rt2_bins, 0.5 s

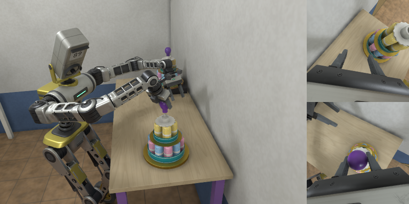R 570 74 1113, 16 47 -87, 95 -32 0, 50. L 569 294 1046, 46 -34 -82, -60 -80 -1, 62. Base. Camera 935 -900 1707, -35 80 -48, 92 38 -5

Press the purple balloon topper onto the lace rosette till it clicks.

0 128 128 124 128 128 128 160 128 128 128 128 128 128 111 128 128 128
